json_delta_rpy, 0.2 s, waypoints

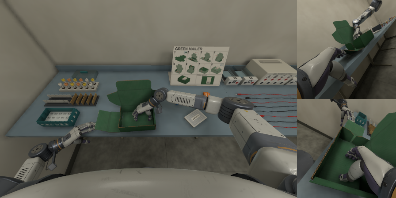R 440 37 19, -22 3 -98, 2 100 2, 68, tips 14 6 125, 21 89 125, 4 89 124, -13 90 121, -27 91 109. L 344 344 5, 36 -59 -73, -54 51 -67, 96, tips 15 12 123, 21 -106 124, 3 -107 125, -13 -107 122, -27 -102 103. Base. Head 0 52. Camera 122 1 636, 62 0 -79, 0 -100 0

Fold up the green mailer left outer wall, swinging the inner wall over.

{"right": {"position": {"x": -5.1, "y": -4.8, "z": -14.9}, "rotation": {"roll": -0.8, "pitch": 1.5, "yaw": 0.4}, "grip": 0.74, "thumb": {"thumb_x": 0.0, "thumb_y": -2.2, "thumb_z": -0.9}, "index": {"index_x": -0.2, "index_y": -0.2, "index_z": 0.1}, "middle": {"middle_x": 0.5, "middle_y": 0.6, "middle_z": 1.8}, "ring": {"ring_x": 0.9, "ring_y": -0.1, "ring_z": 1.0}, "little": {"little_x": -0.3, "little_y": 1.4, "little_z": -0.5}}, "left": {"position": {"x": 1.7, "y": -9.8, "z": 14.7}, "rotation": {"roll": 1.0, "pitch": 1.0, "yaw": -0.5}, "thumb": {"thumb_x": 0.0, "thumb_y": -0.9, "thumb_z": 0.0}, "index": {"index_x": 0.1, "index_y": -0.4, "index_z": 0.0}, "middle": {"middle_x": 1.1, "middle_y": -0.5, "middle_z": 0.0}, "ring": {"ring_x": 0.1, "ring_y": 0.4, "ring_z": 0.0}, "little": {"little_x": -0.4, "little_y": -1.7, "little_z": -1.2}}, "base": {"forward": 0.0, "left": -0.1, "turn_left": 0.0}, "head": {"pan": -0.1, "tilt": 0.0}}
